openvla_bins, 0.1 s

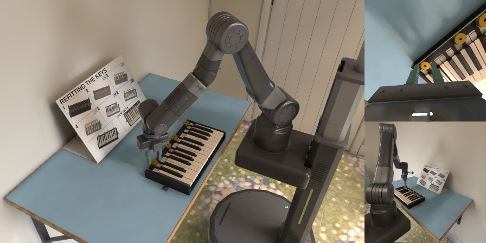R -108 143 1297, -1 78 63, 89 -28 36, 31. Base. Camera 1004, 1 -78 -63

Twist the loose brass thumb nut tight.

128 117 119 128 128 128 73 128 128 128
